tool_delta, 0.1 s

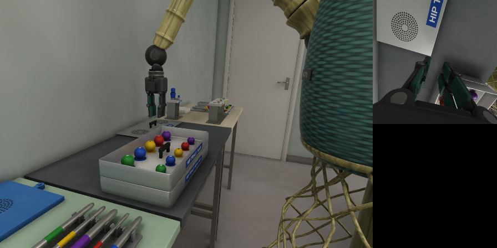R -120 187 898, 2 100 -1, 95 -2 -32, 29. Base. Camera 320, 1 25 97, 100 -4 0

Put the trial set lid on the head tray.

R547470499501500500500 B500500500
